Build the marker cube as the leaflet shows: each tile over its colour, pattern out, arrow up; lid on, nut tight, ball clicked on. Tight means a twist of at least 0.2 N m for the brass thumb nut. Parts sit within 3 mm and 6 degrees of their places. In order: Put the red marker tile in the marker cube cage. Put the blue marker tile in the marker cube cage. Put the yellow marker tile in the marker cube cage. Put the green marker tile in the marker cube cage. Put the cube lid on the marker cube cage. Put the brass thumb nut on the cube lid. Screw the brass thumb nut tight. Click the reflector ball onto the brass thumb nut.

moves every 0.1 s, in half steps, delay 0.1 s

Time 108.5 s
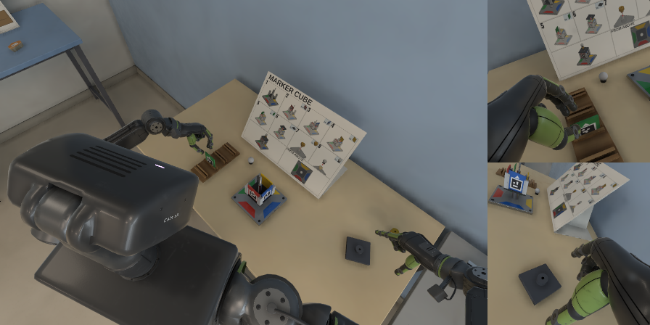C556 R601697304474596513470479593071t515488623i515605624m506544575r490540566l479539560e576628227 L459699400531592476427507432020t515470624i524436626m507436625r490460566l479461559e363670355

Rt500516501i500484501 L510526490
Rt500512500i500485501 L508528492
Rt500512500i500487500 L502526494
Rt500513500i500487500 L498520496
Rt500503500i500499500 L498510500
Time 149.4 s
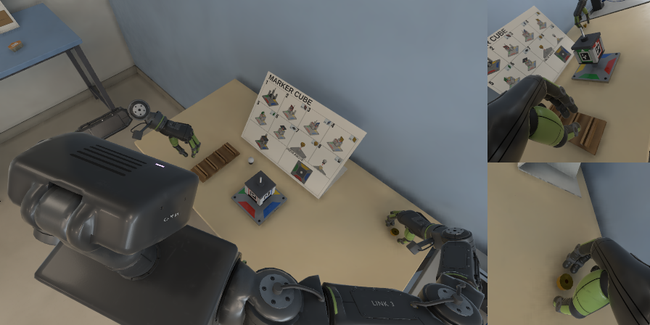C556 R624719327500600500478500598044t515516624i523575625m506575625r490540566l478539560e584637259 L446692389519596478402520504013t515467624i523439626m506439625r490460566l479461560e354655358

Rt500507499i500497500m500498499r500500499l501500499
Rt500504501i500497501m501496501r500500501l500500501
Rt500504500
Rt500504500i500496500m500496500
Rt500505500i500494500m500494500
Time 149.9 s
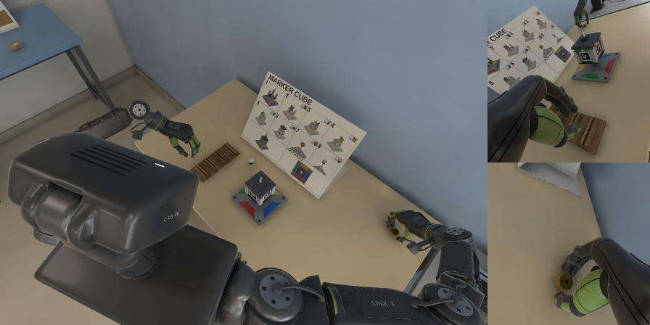C556 R624719327500600500478500597033t515521624i523570626m507569626r490540566l479539559e584637259 L446692389519596478402520504013t515467624i523439626m506439625r490460566l479461560e354655358

Ri500494500
Rt500504500i500495500m500495500
Rt500504500i500494500m500495500
Rt500505500i500494500m500495500
Rt500503499i500498499m500498499
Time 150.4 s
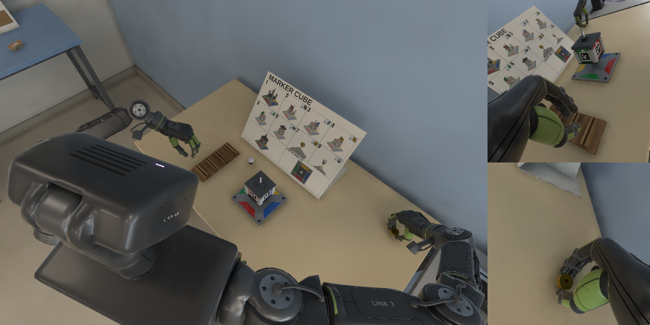C556 R624719327500600500478500598021t515527625i524563626m506562626r490540566l478539560e584637259 L446692389519596478402520504013t515467624i523439626m506439625r490460566l479461560e354655358

Rt501510497i499496498m499496498r500500498l500500499
Rt501517495i499494497m499494496r500500497l501500497
R498488500t501518495i499492498m500493497r500500497
R496468500i499491497m500492497r500500497l501501497
R482450505r500500497
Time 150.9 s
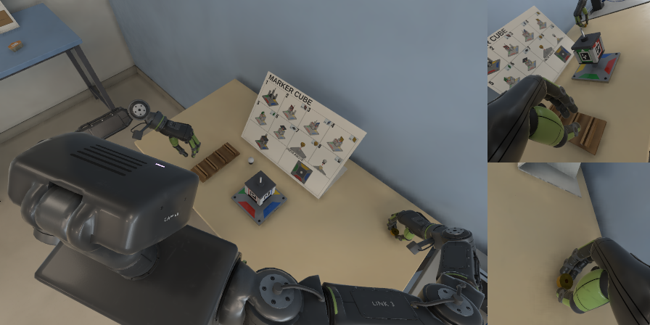C556 R624719327500600500478500597018t515529624i524562625m506561625r490540563l479539557e584637259 L447692389519596478402520504013t515467624i523439626m506439625r490460566l479461560e354655358

R452444513i498490497r500500497l500500498
R425446520t502517495i498491497r500500497l500500498
R411452525
R405456527r500501497l500501498
R401460527
